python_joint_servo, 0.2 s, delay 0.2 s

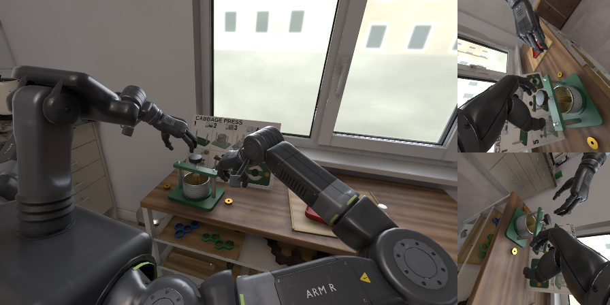R joints 124 62 -81 120 99 -61 -22, 501 -162 180, 43 -5 -90, 22 97 5, 48, tips 15 15 124, 24 78 125, 6 79 126, -10 40 66, -21 39 59. L joints 131 41 -84 106 96 -61 -13, 547 64 229, 44 6 -89, -23 97 -6, 62, tips 15 -8 124, 24 -85 125, 7 -85 125, -10 -40 66, -21 -39 60. Torso joints 113. Base. Camera -25 -341 539, 84 33 -43, 38 -93 3
right.servo_j([2.157, 1.077, -1.410, 2.100, 1.726, -1.070, -0.381])
right.gripper.move(0.048)
right.move_thumb(0.015, 0.015, 0.124)
right.move_index(0.024, 0.078, 0.125)
right.move_middle(0.006, 0.079, 0.126)
right.move_ring(-0.010, 0.040, 0.066)
right.move_little(-0.021, 0.039, 0.059)
left.servo_j([2.280, 0.718, -1.474, 1.852, 1.679, -1.066, -0.230])
left.gripper.move(0.062)
left.move_thumb(0.015, -0.008, 0.124)
left.move_index(0.024, -0.085, 0.125)
left.move_middle(0.007, -0.085, 0.125)
left.move_ring(-0.010, -0.040, 0.066)
left.move_little(-0.021, -0.039, 0.060)
torso.move(0.113)
base.move(0.000, 0.000, 0.000)

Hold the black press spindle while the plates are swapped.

right.servo_j([2.156, 1.117, -1.354, 2.101, 1.843, -1.103, -0.595])
right.move_ring(-0.010, 0.040, 0.065)
left.servo_j([2.187, 0.635, -1.436, 1.720, 1.756, -1.051, -0.583])
left.move_thumb(0.015, -0.008, 0.125)
left.move_ring(-0.010, -0.040, 0.065)
